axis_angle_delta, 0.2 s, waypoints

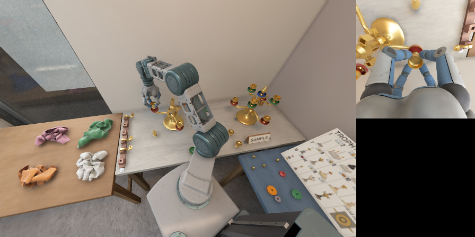R 612 -70 959, -1 -1 -100, 97 23 -1, 32, tips 0 -26 157, 26 0 158, 0 26 157, -26 0 157. Base. Head -33 51. Camera 4 121 1549, 53 -34 -77, -54 -84 0

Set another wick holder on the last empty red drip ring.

position: 0.0 0.0 -1.1; rotation: -0.87 0.50 -0.01 0.5; gripper: 1.7; thumb: 0.0 1.1 -0.5; index: -1.8 0.0 -0.8; middle: 0.0 -1.7 -0.8; ring: 1.8 0.0 -0.8
base: 0.0 0.0 0.0
head: 0.1 0.0
